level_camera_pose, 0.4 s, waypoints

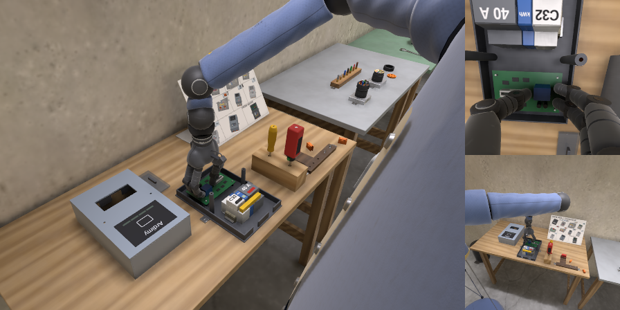R -74 735 813, 2 100 2, -66 3 -75, 40, tips 0 -32 176, 15 31 178, -15 31 178. Base. Camera 790, 1 60 80, 100 -2 0
R481684453502600502434503425040t500500500i500500500m500500500 B500500500

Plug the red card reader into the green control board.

R482666453502600502434503425041
